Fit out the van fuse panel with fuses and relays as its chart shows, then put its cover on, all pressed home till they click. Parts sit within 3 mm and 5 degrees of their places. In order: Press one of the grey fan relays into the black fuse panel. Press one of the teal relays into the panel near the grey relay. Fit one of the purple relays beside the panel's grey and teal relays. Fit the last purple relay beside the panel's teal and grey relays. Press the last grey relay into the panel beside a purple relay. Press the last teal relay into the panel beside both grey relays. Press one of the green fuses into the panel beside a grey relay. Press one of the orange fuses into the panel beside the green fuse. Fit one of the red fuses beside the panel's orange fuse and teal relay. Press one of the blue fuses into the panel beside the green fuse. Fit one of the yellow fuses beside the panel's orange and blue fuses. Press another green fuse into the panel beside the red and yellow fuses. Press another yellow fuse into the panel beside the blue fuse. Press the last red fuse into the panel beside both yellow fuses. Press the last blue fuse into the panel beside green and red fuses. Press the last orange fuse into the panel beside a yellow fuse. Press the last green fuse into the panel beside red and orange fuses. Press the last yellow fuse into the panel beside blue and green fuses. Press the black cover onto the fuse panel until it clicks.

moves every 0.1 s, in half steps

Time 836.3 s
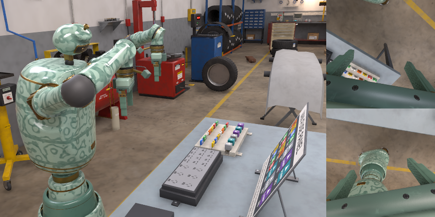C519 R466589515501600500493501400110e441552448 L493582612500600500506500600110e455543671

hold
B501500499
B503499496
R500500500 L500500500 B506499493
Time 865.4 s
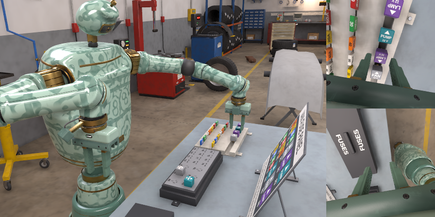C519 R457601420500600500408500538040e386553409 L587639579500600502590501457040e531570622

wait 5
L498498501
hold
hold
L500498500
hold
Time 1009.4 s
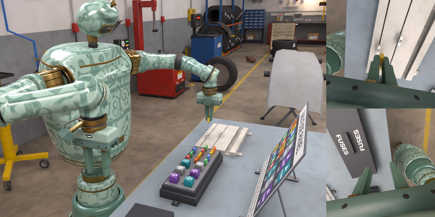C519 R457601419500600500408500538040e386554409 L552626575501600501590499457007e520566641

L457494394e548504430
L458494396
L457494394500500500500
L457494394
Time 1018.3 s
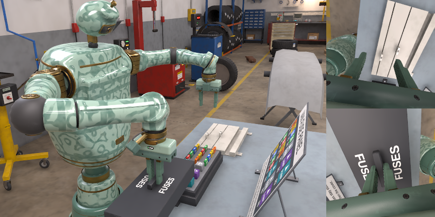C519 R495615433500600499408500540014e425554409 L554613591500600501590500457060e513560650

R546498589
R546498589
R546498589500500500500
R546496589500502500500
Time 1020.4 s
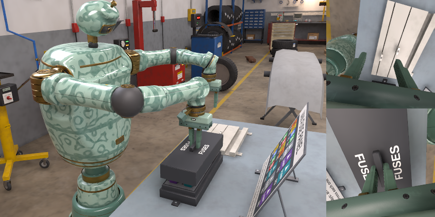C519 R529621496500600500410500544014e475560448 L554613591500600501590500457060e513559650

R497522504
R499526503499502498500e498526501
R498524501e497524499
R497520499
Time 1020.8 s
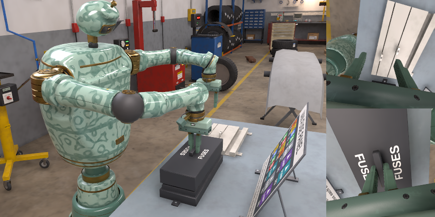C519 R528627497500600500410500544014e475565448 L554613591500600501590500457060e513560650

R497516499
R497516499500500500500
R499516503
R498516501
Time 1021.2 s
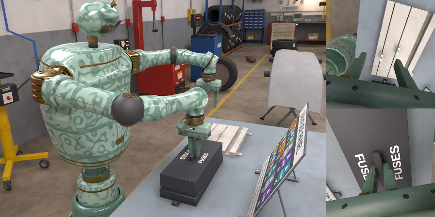C519 R528631497500600499410501544014e475567448 L554613591500600501590500457060e513560650

R498514501
R498518501
R498522501
R499522503
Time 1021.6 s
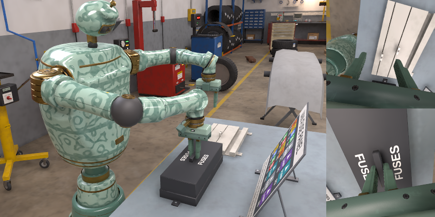C519 R528632496501600500410501544014e475567448 L553613591501600501590500457060e513559650

hold
R499518503
R497512504
R497504504
R497498504
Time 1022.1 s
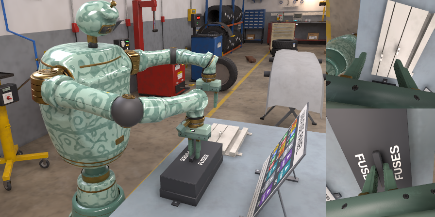C519 R528632496501600500410501544014e475567448 L554613591500600501590500457060e513560650

R497494504
hold
hold
R498496501500500500500
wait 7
R498498501500500500526
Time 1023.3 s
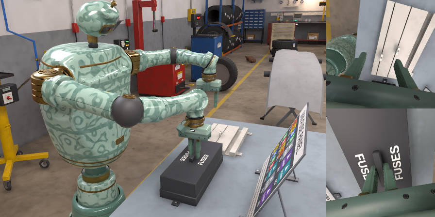C519 R528632496501600500410501544014e475567448 L554613591500600501590500457060e513560650

hold
hold
R499500498
R499494498
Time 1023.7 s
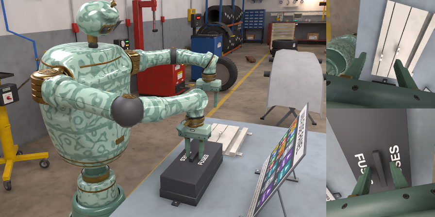C519 R528631496501600500410501544040e475567448 L554613591500600501590500457060e513560650

R498470501
R496442500
R484428490
R467430474501500502540
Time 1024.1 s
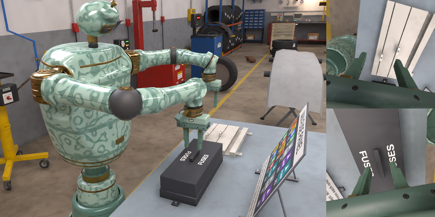C519 R526620495501600500410501544040e474561446 L554613591500600501590500457060e513560650

R446442453
R430456439
R419468431
R415474428
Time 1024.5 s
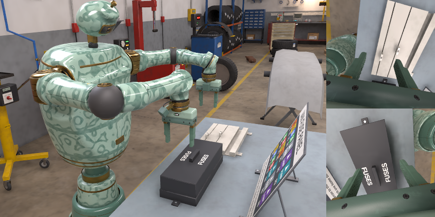C519 R512611483501600500410501544080e463554432 L554613591500600501590500457060e513560650

R416476430
R419476431e420492437
R431480442
R451486459
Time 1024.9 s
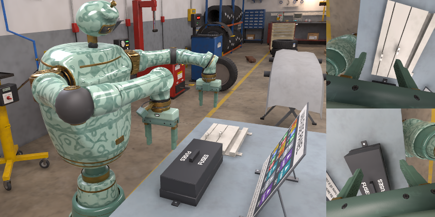C519 R497607470501600500410501544080e447552418 L553613591500600501590500457060e513560650

R474494479
hold
R497500499
hold
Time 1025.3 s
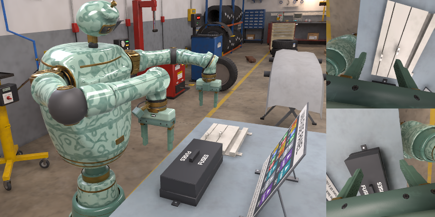C519 R495606468500600500410500544080e444552416 L554613591500600501590500457060e513560650

hold
hold
hold
hold
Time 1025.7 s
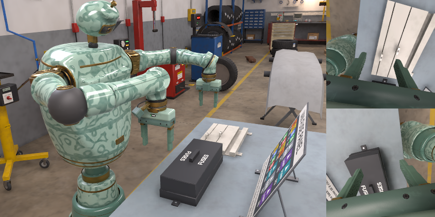C519 R495606468500600500410500544080e444552416 L554613591500600501590500457060e513560650

hold
hold
hold
hold
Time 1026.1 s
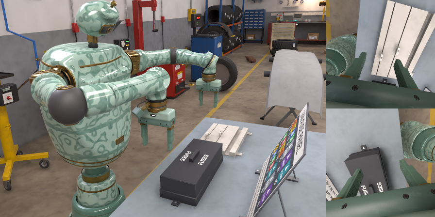C519 R495606468500600500410500544080e444552416 L554613591500600501590500457060e513560650

done
